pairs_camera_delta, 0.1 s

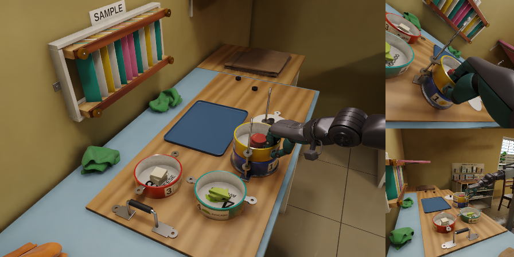R 222 66 834, -16 66 74, -65 -63 42, 1, tips 16 40 122, 21 60 122, 5 53 123, -12 57 119, -27 67 108. Base. Camera 640, -2 -81 -58

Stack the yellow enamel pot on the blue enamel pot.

position x=+1 y=+4 z=+3 rotation rx=+0.2 ry=+0.0 rz=+0.1 grip=-1 thumb thumb_x=+1 thumb_y=+15 thumb_z=-7 index index_x=-1 index_y=-6 index_z=-1 middle middle_x=+0 middle_y=-4 middle_z=-2 ring ring_x=+0 ring_y=-1 ring_z=+0 little little_x=+0 little_y=-1 little_z=+0 | base forward=+0 left=+0 turn_left=+0.0
